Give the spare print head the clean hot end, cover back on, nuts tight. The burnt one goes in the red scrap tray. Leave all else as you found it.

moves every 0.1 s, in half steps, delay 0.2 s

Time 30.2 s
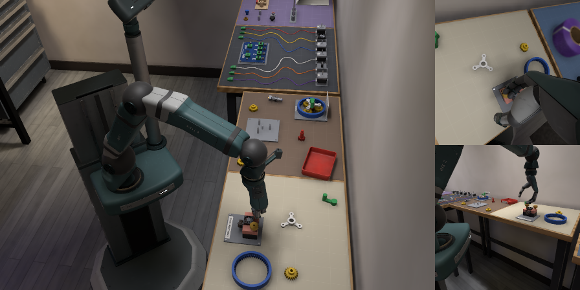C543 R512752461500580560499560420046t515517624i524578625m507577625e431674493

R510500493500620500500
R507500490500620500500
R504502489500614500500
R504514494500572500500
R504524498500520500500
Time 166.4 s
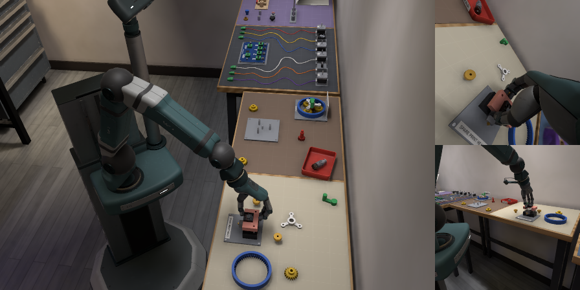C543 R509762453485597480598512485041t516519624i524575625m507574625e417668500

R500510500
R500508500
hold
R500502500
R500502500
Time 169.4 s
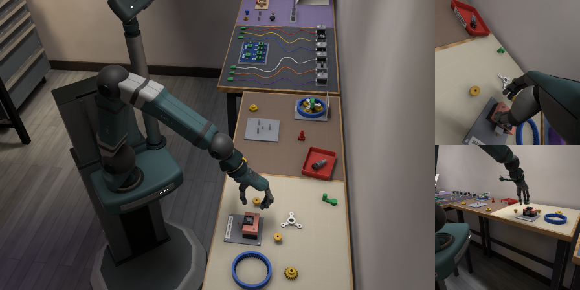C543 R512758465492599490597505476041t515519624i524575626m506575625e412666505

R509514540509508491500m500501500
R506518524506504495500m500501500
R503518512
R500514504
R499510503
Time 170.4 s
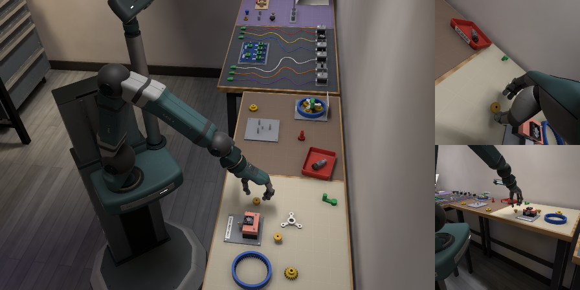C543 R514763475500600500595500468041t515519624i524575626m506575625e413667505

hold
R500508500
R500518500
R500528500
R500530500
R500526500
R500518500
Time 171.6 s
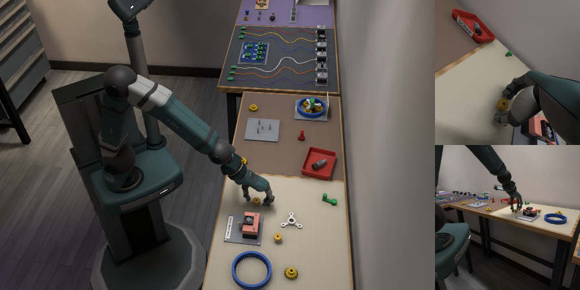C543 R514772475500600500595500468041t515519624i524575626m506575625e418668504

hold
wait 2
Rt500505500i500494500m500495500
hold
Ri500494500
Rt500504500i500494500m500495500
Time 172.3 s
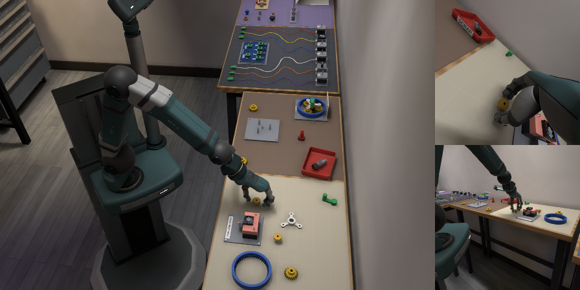C543 R514772475500600500595500468034t515522624i524570626m506571625e418668504

Rt500503500i500494500m500495500
Rt500504500i500494500
Rt500504500i500494500m500495500
Rt500504500i500494500m500495500
Rt500499500i500499499m500495500
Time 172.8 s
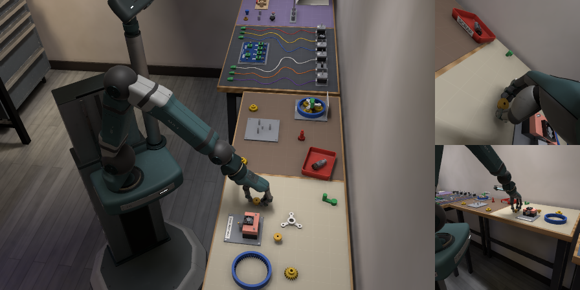C543 R514772475500600500595500468022t515527624i524562626m506565625e418668504

Ri500500499m500495500
Rt500502500i500498499m501500500
Rt500507499i499495500m500500499
Rt500510498i499494499m500499499
hold
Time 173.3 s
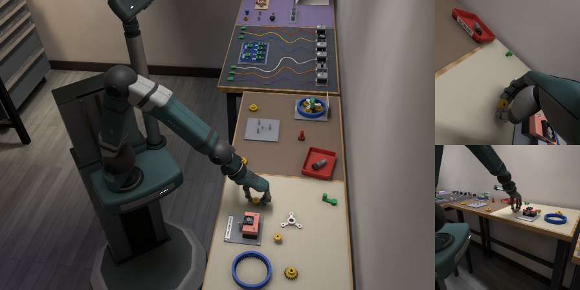C543 R514772475500600500595500468020t515526625i524560626m507561625e418668504

R500492500m500497499
R499480498
R498460496t502508498i499494498
R499442494500502500500
R498436481500506500500
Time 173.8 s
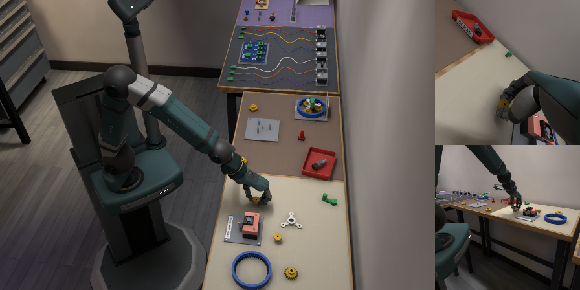C543 R514768475500600500595500468019t514527624i524560626m507561625e416667505

R494442463500510500500t502509498
R492458444500512500500t501510498i499494498m499496498
R492472433500514500500i499493498
R492484433500514500500t501511498
R491492442500512500500
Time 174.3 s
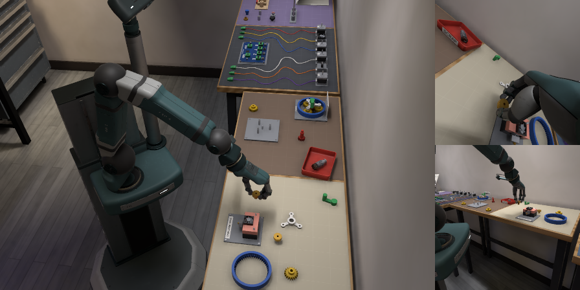C543 R513755465500600500592500460018t515527624i524560626m506561625e411666505

R492502458500508500500m500497499
R494510476500504500500
R497512488
R498510495
R499508498500500500500
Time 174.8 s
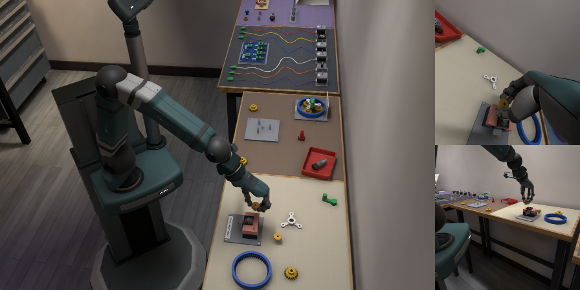C543 R512755456500600500589500454018t515528625i525560626m506561625e413667503

hold
R500502500
hold
hold
hold
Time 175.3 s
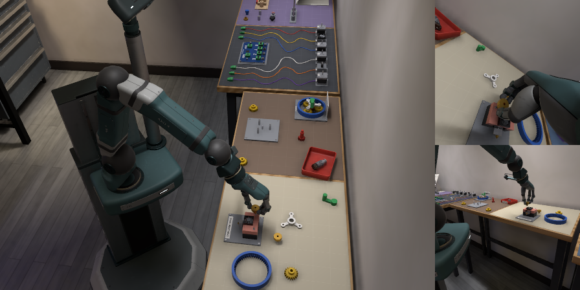C543 R512757455500600500589500454018t515528625i525560626m506561625e413667502

R500502500500502500500
R501504497502502499500t503510497i498492497
R501506497503504501500
R502506499503504501500
R500506500
R500506500
R500506500
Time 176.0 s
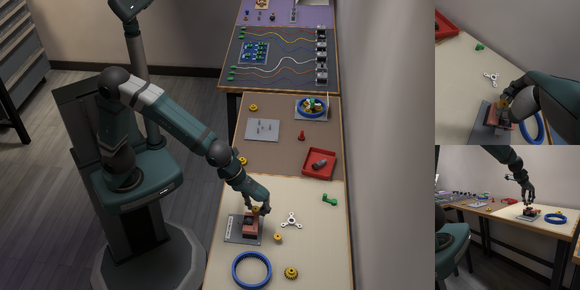C543 R512758455500600502588501452018t516527624i524560626m506560625e415667502

R500504500
R500502500
hold
hold
R498502501
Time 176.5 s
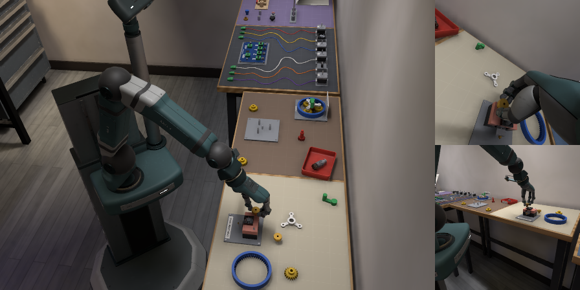C543 R512759455500600502588501452018t516527624i524560626m506560625e415667502

hold
R500502500
Rt501510498m500498500
hold
hold
Rt500505499i499496499m500499500
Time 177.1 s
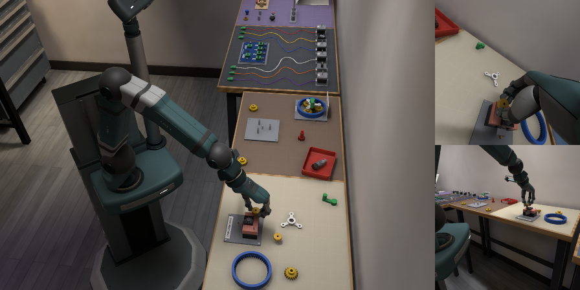C543 R512760455500600502588501452019t516527624i524561626m506561625e415667501

Rt500500499i500500501m500500499
Rt500498500i500502500m500502500
Rt500496500i500504500m500504500
Rt500490500i500514499m500512500
Rt500488500i500517499m500515500
Rt500493500i500512499
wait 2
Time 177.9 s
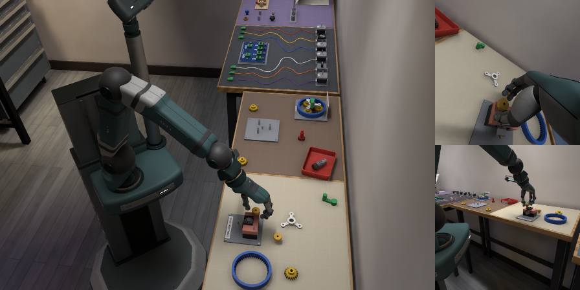C543 R512760455500600502588501452046t515516624i524577625m506576625e415667501

Rt500501500
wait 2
R500488500t500503500i499500500m500499500
R500476500t500507499i499498500m500497499
R501466497t500502500i499500500m500499500
R506466493t500505499i500497500m500498499
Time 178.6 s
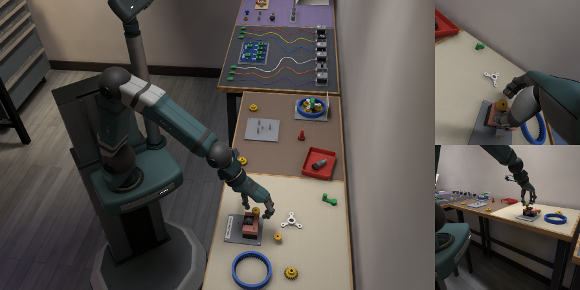C543 R512757455500600502588501452043t515519624i524577625m506577625e414667502

R515476484500502500500t500500501i500500501m500500501
R525490473t500504500i500498500m500498500
R537504461498502501500t500497500i500499500m500500501
R546510451497502499500t500497500
R546514451
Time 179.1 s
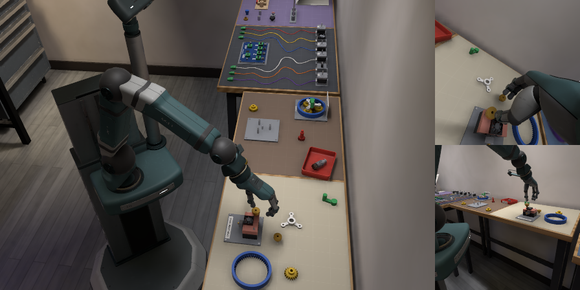C543 R519753448500600501587501451039t515521624i523575625m506575625e418668499

R540518458497502499500
R531528466
R522538475
R511534486
R504526494
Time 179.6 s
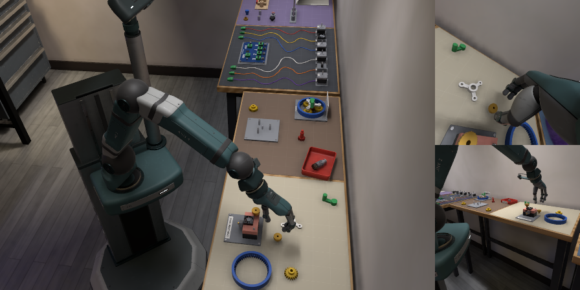C543 R527759439500600500586500450041t515519624i523575625m506575626e430673492

R499516498
R500510500
R500504500
R500502500
R498502501
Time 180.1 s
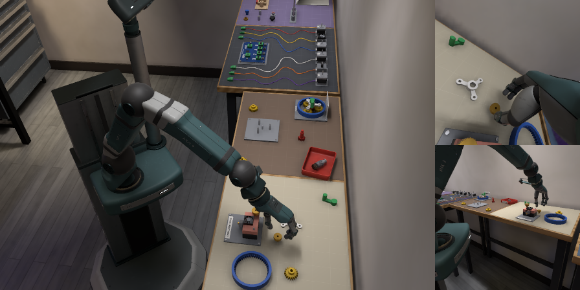C543 R528763439500600500586500449041t515519624i523575625m506575626e432674491

hold
hold
hold
R500508500
R500518500
R498528501
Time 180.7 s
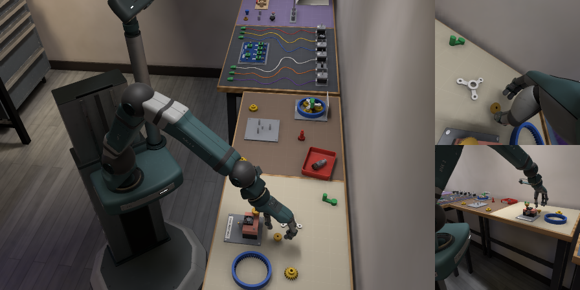C543 R528764439500600500586500449041t515519624i523575625m506575626e432675491

R498530501
R498524501
R498518501
R498512501
R500508500
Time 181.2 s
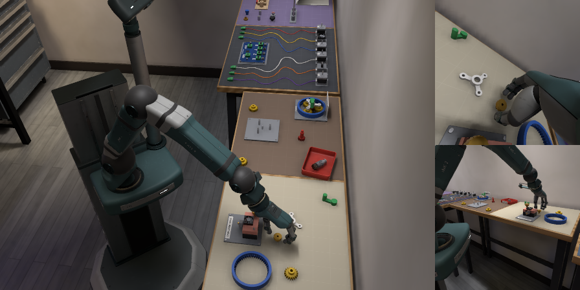C543 R527771439500600500586500449041t515519624i523575625m506575626e434676490

R500504500
hold
hold
R500500500
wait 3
Rt500505500i500496500m500495500
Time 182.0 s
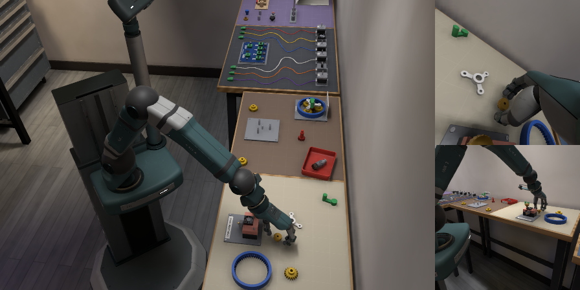C543 R527772439500600500586500449041t515519624i523575625m506575626e434676489

hold
Ri500496500m500494500
Rt500504500i500496500m500494500
Rt500503500i500496500m500494500
Rt500504500i500496500m500494500
Rt500504500i500496500m500494500
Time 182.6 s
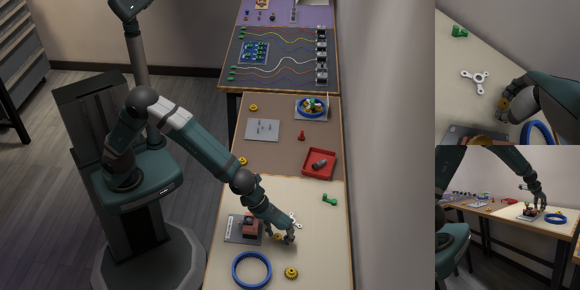C543 R527772439500600500586500449028t516525624i523569625m506567626e434676489

Rt500504500i500496500m501494500
Rt499504500i500496500m500499499
Rt499499500i500496500m500500499
Ri500496500
Rt500503499i500500499m500497499
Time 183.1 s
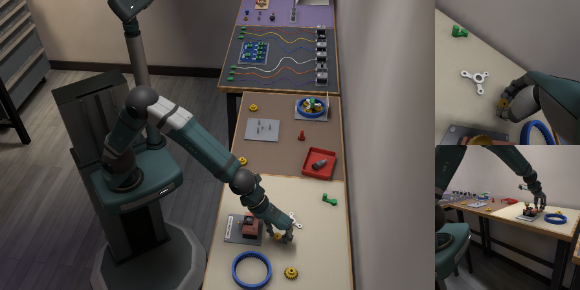C543 R527772439500600500586500449021t515528625i524563625m506563626e434676489

Rt501509498i500500499m500496499
Rt501510498
R500492500i500498500
R500480500t500507499m500496499
R497462499m500495498
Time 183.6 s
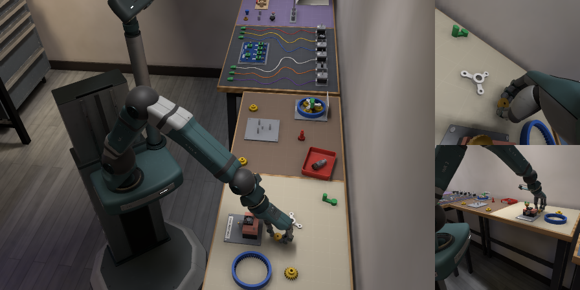C543 R527771439500600500586500450019t516529624i524563625m506563626e434676489

R494444501i499497499
R484438503
R468442506500502500500i499497499
R450456507500504500500t501508498
R439470510500506500500m500495498
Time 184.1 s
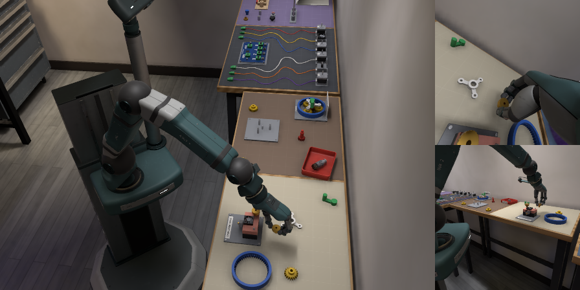C543 R524758440500600500586500449019t515529625i523563625m506562626e427672493

R439484510
R449492508501504502500t500509498m500494498
R465500505i500496499
R481508502500502500500
R491512500
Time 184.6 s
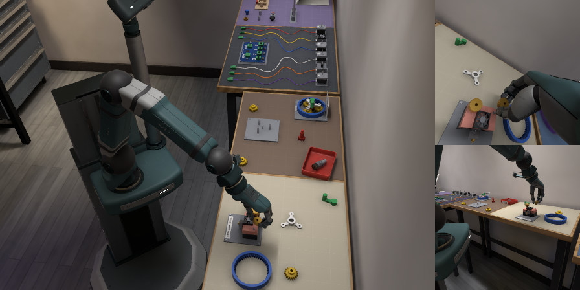C543 R510754442500600500584500446018t516529625i524563625m507562626e415668499

R496510500501500502500
R497506499
R499504498
hold
R500502500
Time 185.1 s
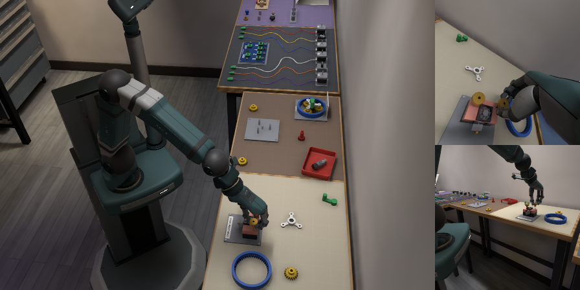C543 R509756442500600500584500445018t516529625i524562625m507562626e415668499

hold
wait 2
R502502499500498500500
R502504499499496503500
R502504499499496503500
R502504499499496503500
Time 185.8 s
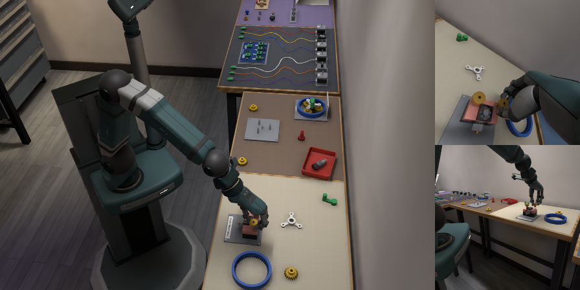C543 R509757442499600500584501446018t516529625i524562625m507562626e416668499

R500504500
R500506500501498502500
R500506500
R500506500
R500504500500500500500
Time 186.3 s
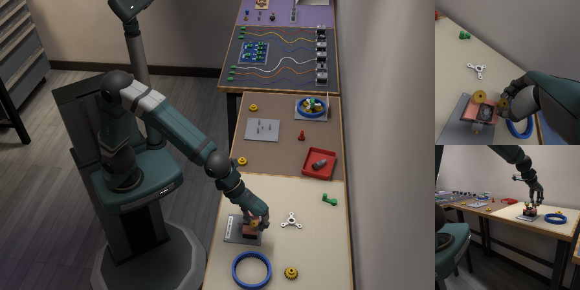C543 R509758442497600499585502448018t516529625i524562625m507562626e417668498

hold
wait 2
R500502500
hold
R500502500
Rt501510497i499498499m499494497
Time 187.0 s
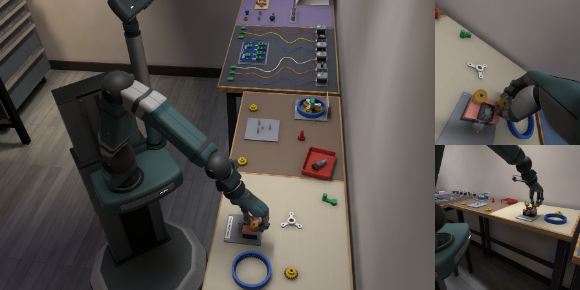C543 R509759442497600499586502448018t516529625i524562625m507562626e418668498

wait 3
Rt501507498i500498500m500496498
Rt500502500i500499500m500499500
Rt500499500i500501500m500501500
Rt500497500i500503500m500503500
Rt500495500i500506500m500505500
Rt500487500i500513501m500515500
Rt500490500i500511500m500513500
Rm500509500
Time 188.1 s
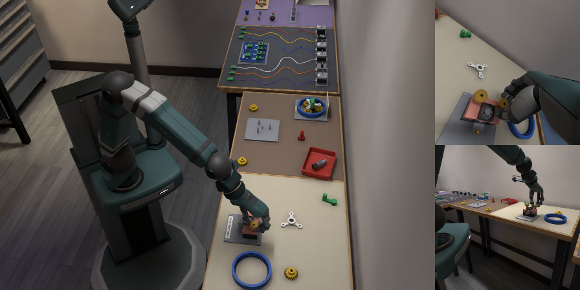C543 R510759442497600499586502448031t515523625i524569625m506569625e418668498

Ri500503500
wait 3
Rt500501500
hold
hold
R498486501
R498470501498498501500
R497454499495488509500
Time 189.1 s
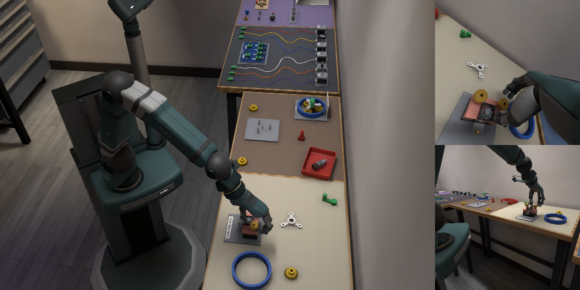C543 R509759442497600499586502448046t515517624i524577625m506577625e417668498

R499446498492476517500
R497456497487460525500
R494474496483444534500
R496486495484436538500
R498492495486434537500
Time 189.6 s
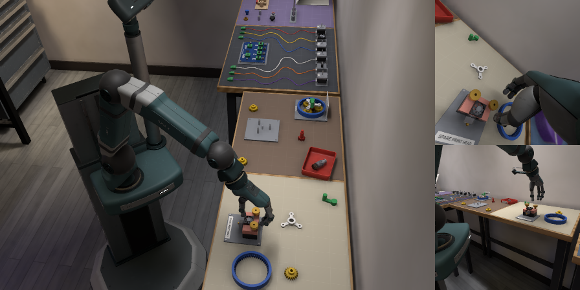C543 R508748441481597486595515474046t515517624i524577625m506577625e417668498

R498494495488432536500
R498494495490430535500
R500496496491428533500
R500496496493428529500
R500496496496428530500
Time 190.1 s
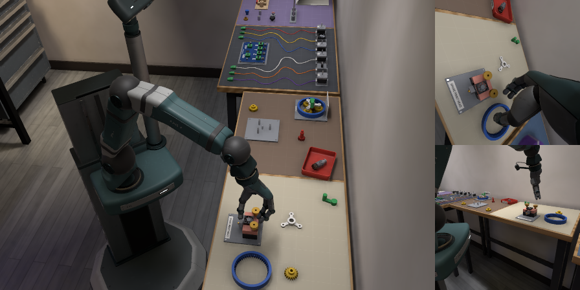C543 R507745439469585458584545530046t515517624i524577625m506577625e426671494

R500496496500426529500
R503498497501426526500
R503500497504428524500
R504510498505436522500
R504520498507446516500
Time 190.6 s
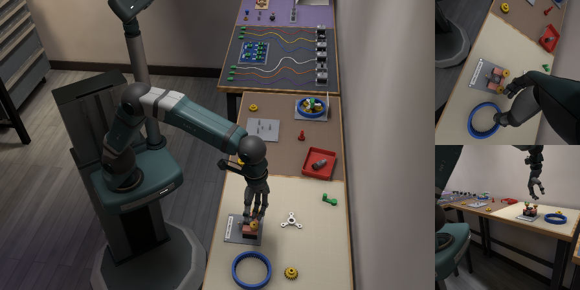C543 R508744437483579441535561571046t515517624i524577625m506577625e433676490

R502528499504466509500
R500532500502486504500
R500526500
R500516500
R499512498
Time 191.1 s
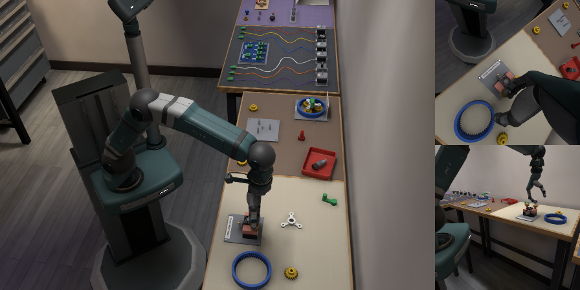C543 R509751437493580440509560579046t515517624i524577625m506577625e437678488

R499512498
R499514498
R498516496500508500500
R494516496500550500500
R489514496500594500500i501505501m501504501
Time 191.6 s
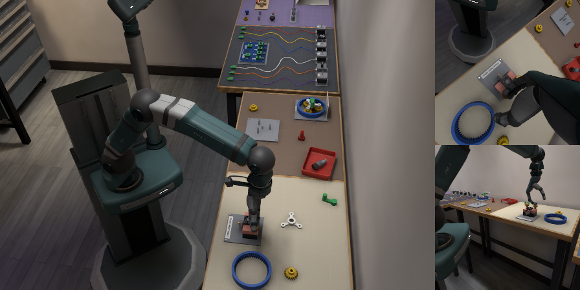C543 R509753437492580440511560579043t515517624i523574625m506575624e437678488

R488514499500618500500
R487514501500624500500i501507501m501506502
R489512505501624502500i501508501
R490512507503622501500i501509501m501507502
R491514509501622502500i501510501m501507502
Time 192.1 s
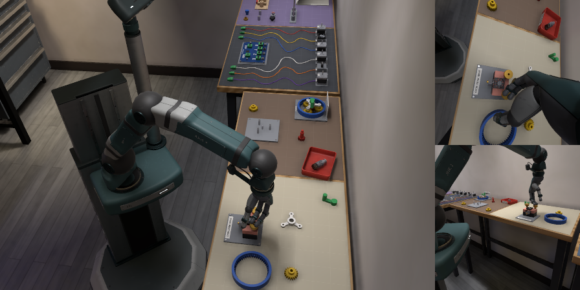C543 R506753440450580468568560542042t515517625i523573625m506574624e439680486

R494514511501624502500m501508503
R499514512503624503500i502511501
R501514513503624503500m501509503
R503514512503622503500i502512501
R508514512503622501500m501510502
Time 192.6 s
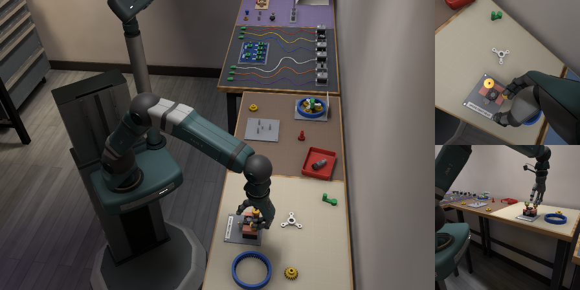C543 R505753444450581531568559457043t515517625i524574625m506575625e436678485

R511516510503624503500i502512501
R512516508503624503500i502513501m501510502
R515516504503622503500m501510502
R516516502503622501500i502513500
R514518498503622501500
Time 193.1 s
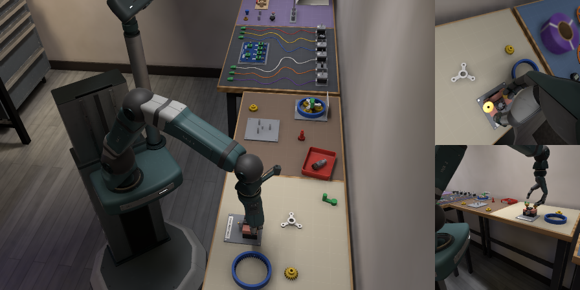C543 R510753447507580559492560420044t515517625i524576625m506576625e432676488

R514518496503622501500m501510502
R511518491503624501500i502513500
R510518489501614502500
R507518492501572502500
R505518498500530500500
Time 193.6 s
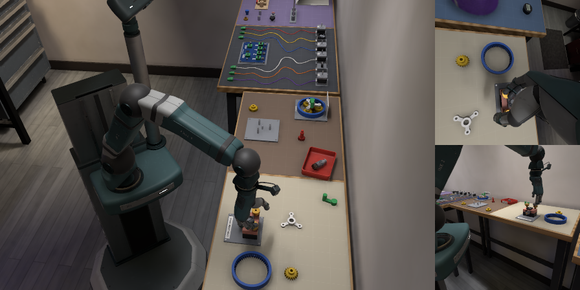C543 R514753444557580521426560472045t515517624i524577625m506577625e431674490

hold
Ri502513501
R504516498500500500500
R502504499
R500494500500492500500m500510502
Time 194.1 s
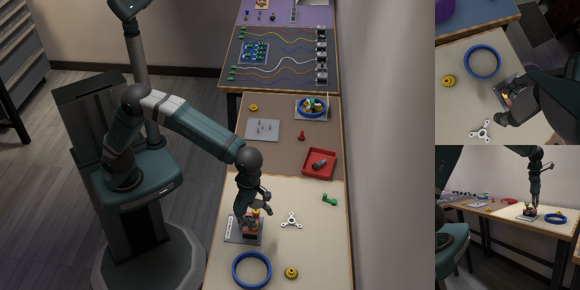C543 R514753443559580508421560489046t515517624i524577625m507577625e432675490

R496494502499450498500
R494498505499406498500m500505501
R493502508500384500500i500505500m500501500
R494504505500378500500i500502500m500499500
R494504505500376500500i500500499m500497499
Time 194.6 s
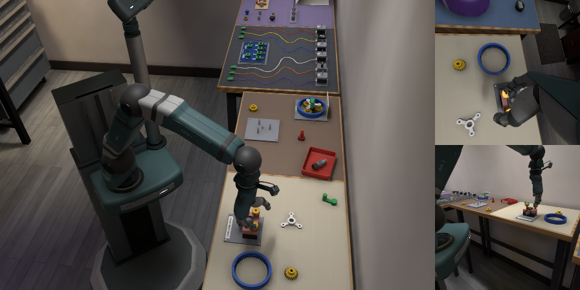C543 R513751445546580539439560449054t515517624i525585626m507585627e431675490

R491504504500376500500i501499500m500494499
R490502502499378498500i501497500m500494498
R489502500499378498500i500497500m500495499
R490502498500378500500i500496500
R491500495500378500500i499495500
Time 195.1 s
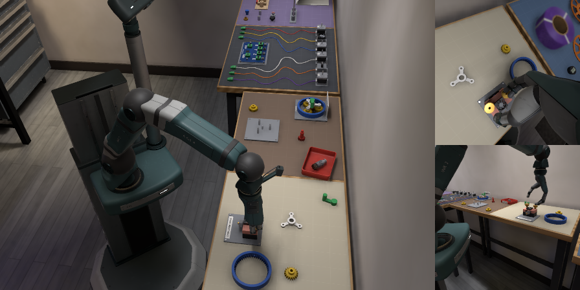C543 R508751447486580558520560422049t515517624i525582626m507578625e434677487

R492500493500378500500
R491500491500378500500
R495500489500378500500
R498498490500378500500
R500500491500378500500
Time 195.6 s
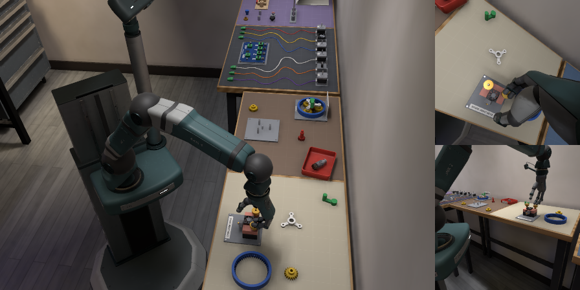C543 R505751443441580512578560484046t515517625i524578626m507577625e438679485

R501502488500378500500
R504500489500378500500
R507500492500380500500
R508500494500380500500
R508500494500378500500
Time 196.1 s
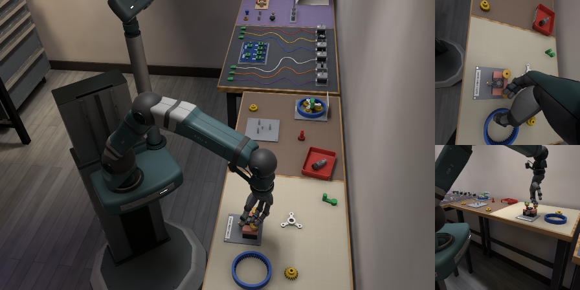C543 R506751438463580452549560563046t515517625i524578626m507577625e438679487

R510500498500378500500
R511502500501386502500
R508512499501428502500
R503524497500482500500
R497520497500546500500
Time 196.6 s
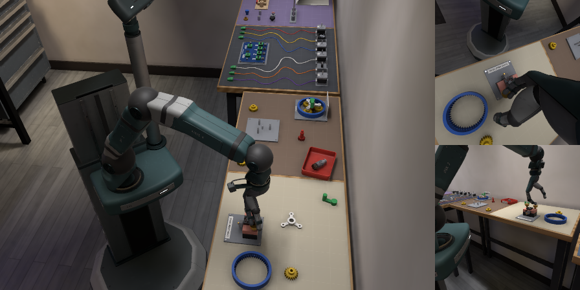C543 R511752437519580443475560576046t515517625i524577626m507577625e436677489

R493516494500594500500
R490514493500618500500i501505500m500504501
R488514497500624500500i501507501m500505502
R488514499500626500500m500506502
R487512501500624500500i501508501m500507502
